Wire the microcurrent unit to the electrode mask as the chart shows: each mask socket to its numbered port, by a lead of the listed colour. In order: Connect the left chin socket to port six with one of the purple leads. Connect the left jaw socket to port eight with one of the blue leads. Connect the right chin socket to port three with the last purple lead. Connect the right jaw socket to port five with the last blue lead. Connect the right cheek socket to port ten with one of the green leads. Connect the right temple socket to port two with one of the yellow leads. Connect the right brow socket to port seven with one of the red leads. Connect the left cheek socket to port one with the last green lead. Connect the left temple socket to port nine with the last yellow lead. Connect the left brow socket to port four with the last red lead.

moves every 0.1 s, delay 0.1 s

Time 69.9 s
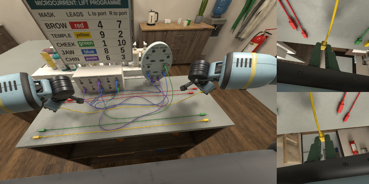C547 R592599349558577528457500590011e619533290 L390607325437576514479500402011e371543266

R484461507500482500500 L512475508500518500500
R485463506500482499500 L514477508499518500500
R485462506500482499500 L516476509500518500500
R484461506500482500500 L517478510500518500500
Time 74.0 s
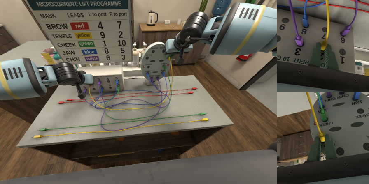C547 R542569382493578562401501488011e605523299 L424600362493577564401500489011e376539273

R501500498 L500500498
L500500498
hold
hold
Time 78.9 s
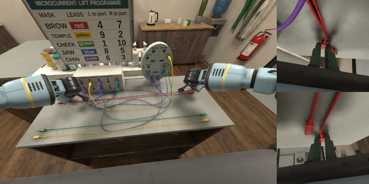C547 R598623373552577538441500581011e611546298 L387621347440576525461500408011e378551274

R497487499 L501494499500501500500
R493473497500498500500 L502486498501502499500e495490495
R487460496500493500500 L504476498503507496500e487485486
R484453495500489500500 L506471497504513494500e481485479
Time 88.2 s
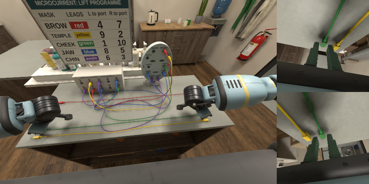C547 R590622321564577508488500599021e618543292 L378622298436577492512500401020e362552251

hold
R500500500500500500479 L500500500500500500480
hold
hold
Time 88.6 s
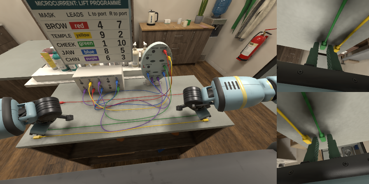C547 R591623321563577508488500599013e618543292 L378622298436577492512500401012e362553251

hold
hold
hold
R495487503500499500500 L501494501500501500500
R490474506500497500500 L501488503500503500500
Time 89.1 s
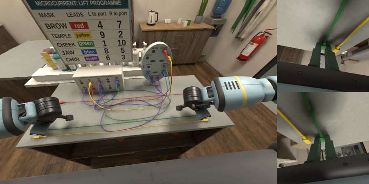C547 R590621322563577508487500599011e618542292 L378621298436577493511500401011e362552251

R485462510500492500500 L502481506500508500500
R483456512500487500500 L504477508500514500500
R480452513500483500500 L506473510500517500500
R479453513500482499500e494473499 L506472512500518500500
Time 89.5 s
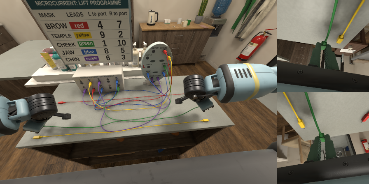C547 R582602327560577520469500595011e617533291 L380611301436577504493500400011e360549248

R477453514500482499500e493472499 L507472514500519501500
R476454515500482500500e494476498 L509474516500519500500
R476454515500482500500e494477496 L511475518500518500500
R476454514501482500500 L513476519500518500500
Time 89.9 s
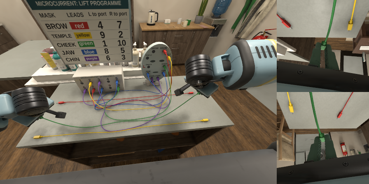C547 R572582334553577535445500583011e614523291 L384600309439576522465500406011e360545246

R476454514500482499500 L514479520500518500500
R475453514500482500500 L514479521501518500500
R472457515500482500500 L516481522501518500500
R468460518501481500500 L518484524500519500500e503492506
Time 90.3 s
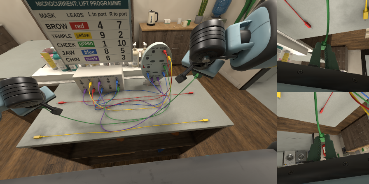C547 R560563340542577548424500565011e611514289 L390591318447576538441500419011e360542247

R462469521501482500500e481483505 L518488526500519500500e503491507
R457478523500482500500e476486509 L519491526500518500500
R452486525500481500500e472491513 L520493527501518500500
R451497525500481500500 L521499527500519500500
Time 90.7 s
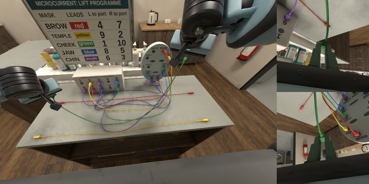C547 R542552349527577558409500542011e601508293 L399586329460576551421499438011e362539251

R452502526501482500500 L520500526500519499500
R454507526501482501500 L519500526500519499500
R463517524501481501500 L516501525501518500500
R474527521501481500500 L515502523501518500500
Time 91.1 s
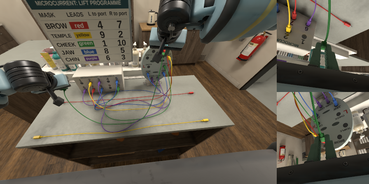C547 R523555360510577564401500515011e591511299 L407586340475576560407499463011e364539254

R482533519500482500500 L514502521500519500500
R486534518500483500500 L511501519500518500500e501499502
R490529514500488501500e502516507 L507501514501512500500e501496501
R494523510500493501500 L504501510500507499500e502499503
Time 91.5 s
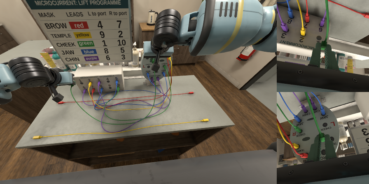C547 R516568367495577564400500492011e590519303 L411587348490576565401499486011e364539255

R497511505 L503500505500503499500
hold
R500499500
hold
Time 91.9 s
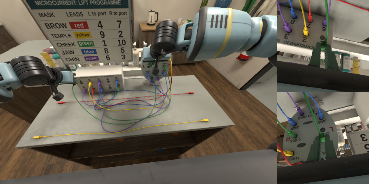C547 R515571368493576564401500489011e590521304 L412587350493576565401500489011e365539256

hold
hold
R500512501 L500512501
R499523502 L500523502
R499529505 L500529504
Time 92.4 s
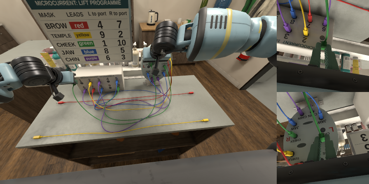C547 R515574369493577564401500489011e590524305 L412591350493576565401500489011e365541257

R499525507 L499526507
R500517510 L499517509
R499506512 L499506511
R498500512 L499501512
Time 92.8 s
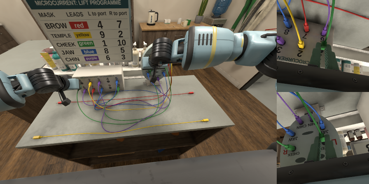C547 R515583372493576564401500489011e588528306 L412599353493576565401500489011e366544259

R498499511 L499500512e506496509
R499500511 L498500511
R499500512 L498499513
R499500514 L498500514
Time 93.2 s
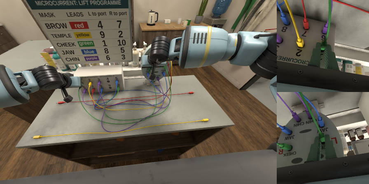C547 R514583377493577564401500489011e586529308 L411599358493576565401500489011e368543263

R499500515 L498500514
L498500514
R499500510
L499500509
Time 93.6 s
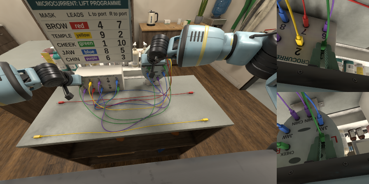C547 R514583379493578563401500489011e585529309 L411599360493577564401500489011e369543265

hold
R499500509 L499500508
R499500504e500496499 L500500503
R500500499 L500500498
R500499498 L500500497
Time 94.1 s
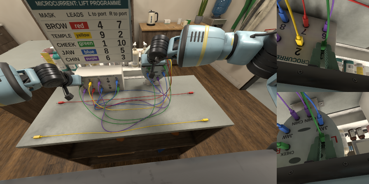C547 R514583377493577563401500489011e586528307 L411600359493576565401500489011e369543263

R500499498
L500499498
hold
R500499498500500500510 L500499498500500500510
R500499499 L500499499
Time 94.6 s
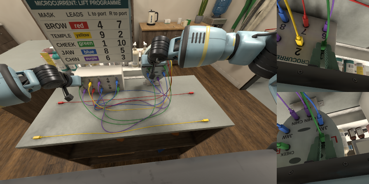C547 R514583377493576564401500489011e586528307 L411600359493575565401500489011e368543262

R500499500
L500500500
R500500498 L500500499
R501493489 L501496495
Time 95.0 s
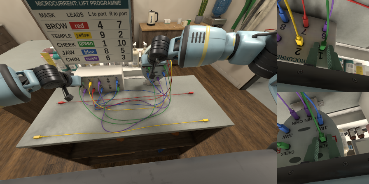C547 R514583377493577564401500489021e586528307 L411600359493575565401500489021e368544262

R503483481 L501491490
R505474475500503500500 L501487484500497500500
R508469472500507500500 L501485480499493500500
R513463473500512499500 L498485478499488500500
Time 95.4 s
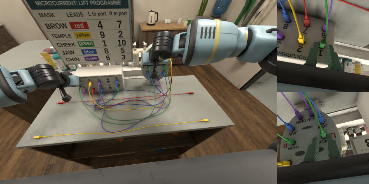C547 R516575369495576564400499492021e590522304 L411595354491576565401500486021e366542259

R518460475500516500500 L495487475500484500500
R522461475499518500500 L492491471500482500500
R527467473499520500500e505476486 L490495468500481501500e498495495
R534485471500520499500 L487499468500480501500e496497494
